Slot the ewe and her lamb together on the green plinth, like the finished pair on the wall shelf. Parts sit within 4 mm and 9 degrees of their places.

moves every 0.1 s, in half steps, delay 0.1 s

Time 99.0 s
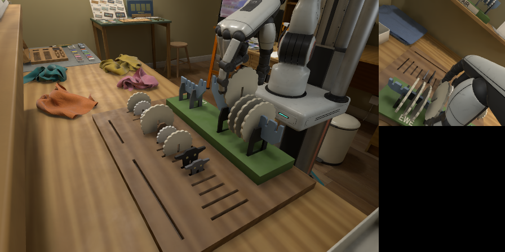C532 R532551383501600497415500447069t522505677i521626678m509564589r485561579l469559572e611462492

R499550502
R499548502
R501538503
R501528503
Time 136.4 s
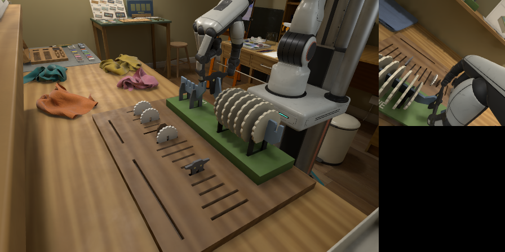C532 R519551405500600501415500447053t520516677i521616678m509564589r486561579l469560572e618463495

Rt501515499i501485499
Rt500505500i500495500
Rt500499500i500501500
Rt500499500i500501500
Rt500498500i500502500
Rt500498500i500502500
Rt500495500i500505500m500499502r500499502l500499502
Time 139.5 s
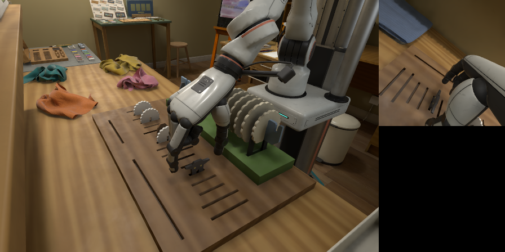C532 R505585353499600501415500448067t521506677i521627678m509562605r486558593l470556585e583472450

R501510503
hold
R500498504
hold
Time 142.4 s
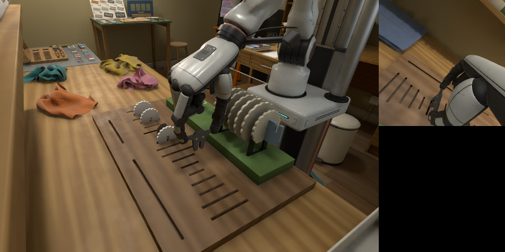C532 R505567358499600500415499448039t521523677i522605678m509561593r486558583l470558575e588467459

R505432570
R506434572t501520497m500502498r500502499l500501498
R507438575
R507440580
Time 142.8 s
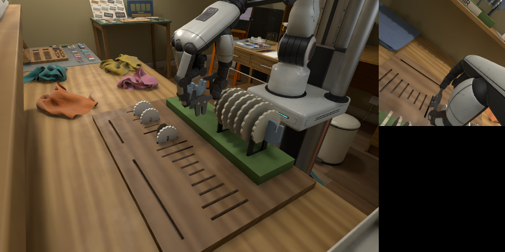C532 R506552372498600499415498448039t522524676i522605678m509563590r486559580l469559573e596463472

R508444582
R507450584
R506456586
R506464590
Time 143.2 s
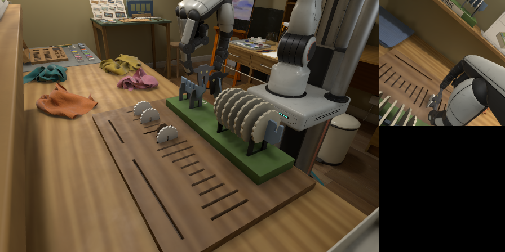C532 R508538391498600499415498448040t522524677i522605678m509564589r486560580l469560572e609462487

R507472596
R508496594
R508522587
R503546569
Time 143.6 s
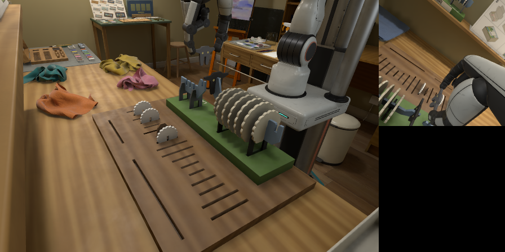C532 R509534408498600499415498448040t522524677i522605678m509564589r486560580l469560572e618463493

R502556544
R501552521
R500538509
R499520502
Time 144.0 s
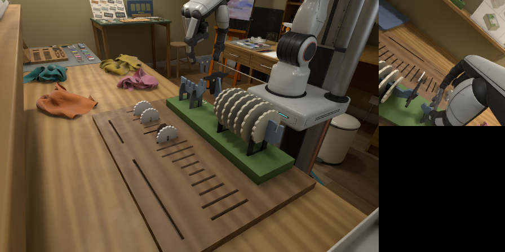C532 R510545419499600499415499447040t522524677i522605678m509564589r486560580l469560572e623464494

R500508500
Rt502521497i501480496
hold
hold
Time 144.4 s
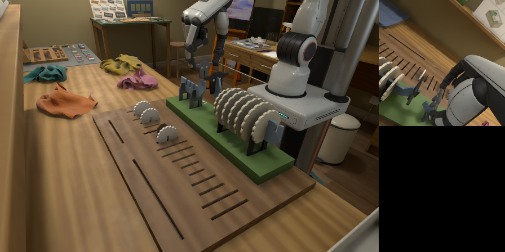C532 R510548419499600500415499448040t522524677i522605678m509564589r486560580l469560572e623464494

hold
hold
R500500500
hold
hold
R499500502
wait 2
R501506503500498500500
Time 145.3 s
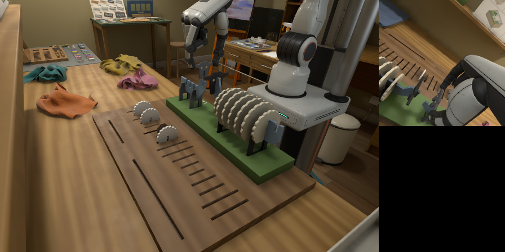C532 R510548419499600500415499448040t522524677i520605678m509564589r486560580l469560572e622464494

R501512503498496499500
R501518503t500520497i503480496
R502524501
R500528500
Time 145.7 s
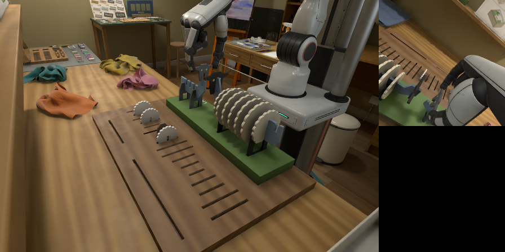C532 R510551419500600499416499446040t522524677i521605678m509564589r486560580l469560572e622464493

R500530500
R500530500
R502530501
R501524503
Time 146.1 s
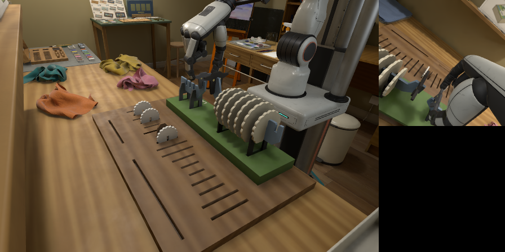C532 R510558419500600499416499446040t522524677i521605678m509564589r486560580l469560572e620463492

R499516502
R499508502
hold
hold
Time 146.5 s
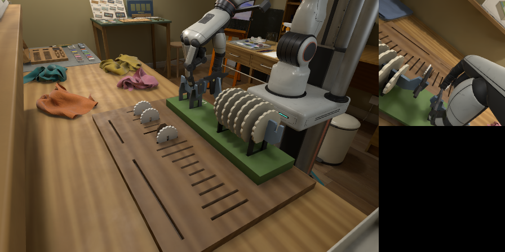C532 R510561419500600499416499446040t522524677i521605678m509564589r486560580l469560572e619463492

hold
Rt500510499i501490499
Rt499500500i500499500
Rt500499500i500501500
Rt500499500i500502500
Rt500498500i500502500
R500500500t500498500i500502500
Rt500492500i500509500m500499506r500500504l501498504
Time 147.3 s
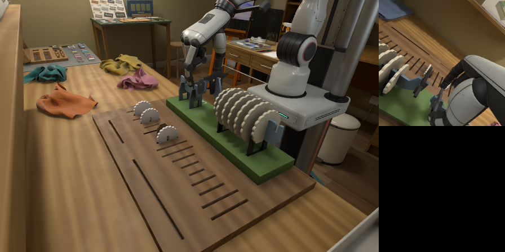C532 R510561419499600499416499446044t521521677i521608678m509564589r486560580l469560572e619463492

Rt500494500m500499508r500498505
Rt500496500m500499508r500497510l501497509
Rm500500509l500499505
Rt500501500i501501500m500500508r500500505l500499503
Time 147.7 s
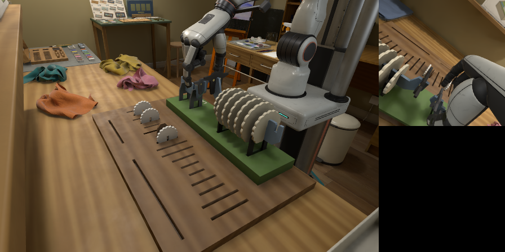C532 R510561419499600499416499446054t521515677i521617678m509563597r486558587l469556579e619463492

Rm500499507r500500503l500500502
R502492501r500500503l501500502
R502482501l501500502
R497464496r500500502l501500502
